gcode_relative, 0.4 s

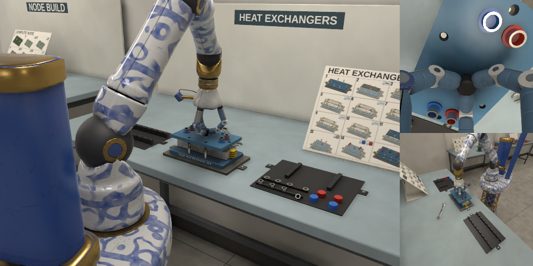R 512 -98 84, 0 3 -100, 93 -37 -1, 15, tips 0 -16 132, 14 7 132, -13 7 132. Base. Camera -546 -354 496, 91 24 -35, 25 -97 -1

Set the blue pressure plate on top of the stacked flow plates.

G91 G1 X-0.5 Y-0.4 Z-10.2 A0.0 B0.0 C0.0 S0.5
